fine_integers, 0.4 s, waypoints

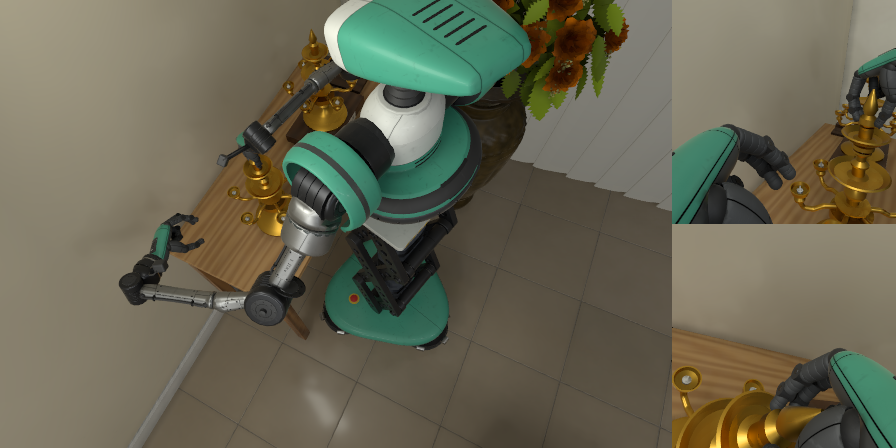R 388 163 1063, 0 0 -100, 97 -22 0, 24, tips 14 27 124, 24 66 125, 6 66 125, -10 43 56, -22 42 51. L 349 422 1056, -9 -74 -67, -85 41 -34, 43, tips 15 -17 124, 24 -76 126, 7 -75 126, -10 -40 66, -21 -39 60. Base. Camera -317 461 2022, 36 -28 -89, -74 -67 -9
38816,16299,106285,-24576,-19559,18,2442,1405,2651,12402,2352,6620,12465,630,6566,12503,-1025,4254,5602,-2182,4173,5120,34878,42240,105553,11771,-22172,9137,4320,1474,-1737,12425,2409,-7585,12576,659,-7528,12554,-965,-4014,6580,-2102,-3866,5993,0,0,0

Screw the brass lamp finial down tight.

38934,16350,106394,-23601,-20706,59,2946,1369,2344,12435,2368,6952,12483,618,6911,12527,-1027,4147,5588,-2117,4103,5147,34920,42266,105523,11770,-22166,9138,4326,1488,-1722,12424,2405,-7621,12572,662,-7532,12550,-970,-4014,6554,-2077,-3861,5993,20,2,1
